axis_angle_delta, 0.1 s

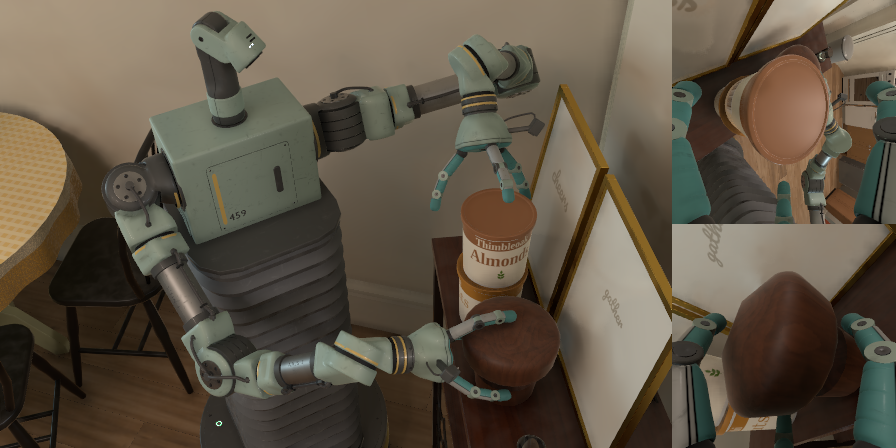R 583 229 1086, 24 95 -22, -6 -21 -97, 134, tips 0 -75 147, 65 38 147, -65 38 147. L 417 323 1238, 62 -25 -75, 73 -17 66, 142, tips 0 95 138, 82 -48 138, -82 -47 139. Camera 1167 -249 2049, -69 27 -67, 43 90 -8

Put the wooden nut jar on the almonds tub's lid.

right position: 0.2 0.6 -0.1; rotation: -0.13 -0.33 -0.94 0.2; gripper: 12.9; thumb: 0.0 0.3 0.0; index: -0.3 -0.2 0.0; middle: 0.3 -0.2 0.0
left position: -5.3 2.5 1.5; rotation: 0.60 -0.75 0.28 1.8; thumb: 0.0 0.0 0.0; index: 0.0 0.0 0.0; middle: -0.1 0.0 -0.1
